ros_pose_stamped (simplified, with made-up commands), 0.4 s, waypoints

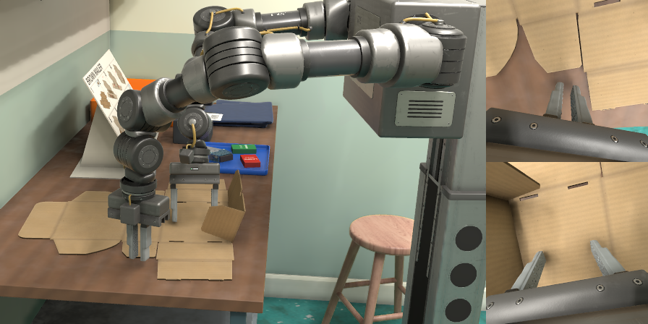R 492 34 17, 0 35 -94, 100 0 0, 75. L 602 238 26, 0 0 -100, -91 42 0, 14. Base. Camera 521 1539 653, -8 -94 -32, -100 8 4
right_pose: {position: {x: 0.4923, y: 0.0341, z: 0.0173}, orientation: {x: -0.696, y: -0.696, z: -0.124, w: 0.124}}
right_gripper: {position: 0.0754}
left_pose: {position: {x: 0.6023, y: 0.2378, z: 0.0260}, orientation: {x: -0.538, y: 0.843, z: 0.001, w: 0.000}}
left_gripper: {position: 0.0140}
base: {forward: 0.0000, left: 0.0000, turn_left: 0.000}

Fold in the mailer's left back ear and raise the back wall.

right_pose: {position: {x: 0.4922, y: 0.0356, z: 0.0042}, orientation: {x: -0.697, y: -0.696, z: -0.122, w: 0.122}}
right_gripper: {position: 0.0755}
left_pose: {position: {x: 0.6106, y: 0.2330, z: 0.0222}, orientation: {x: -0.530, y: 0.848, z: 0.001, w: 0.000}}
base: {forward: -0.0001, left: 0.0000, turn_left: 0.000}
